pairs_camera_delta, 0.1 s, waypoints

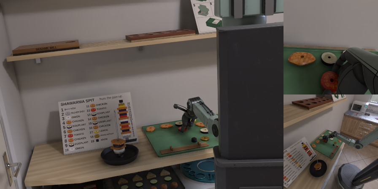R 248 213 1830, -26 89 37, 30 -30 91, 30, tips 22 22 133, 21 91 134, 8 52 86, -13 49 76. Base. Camera 1617, -9 -96 -28

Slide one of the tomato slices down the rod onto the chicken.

position x=+0 y=+1 z=+0 rotation rx=-0.2 ry=-0.4 rz=-0.2 grip=-15 thumb thumb_x=+0 thumb_y=+3 thumb_z=-1 index index_x=+1 index_y=-4 index_z=-3 middle middle_x=+0 middle_y=+0 middle_z=-5 ring ring_x=+0 ring_y=+0 ring_z=-4 | base forward=-1 left=+0 turn_left=+0.0
